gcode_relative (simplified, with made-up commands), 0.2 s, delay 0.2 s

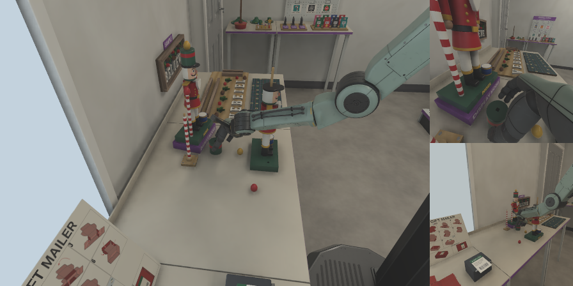R 703 -231 54, 50 -2 -86, -5 -100 0, 71, tips 19 11 149, 31 101 150, 8 102 150, -13 49 80. Base. Camera 500 655 739, 19 -77 -61, -98 -21 -3

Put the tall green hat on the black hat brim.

G91 G1 X1.2 Y-0.4 Z-1.7
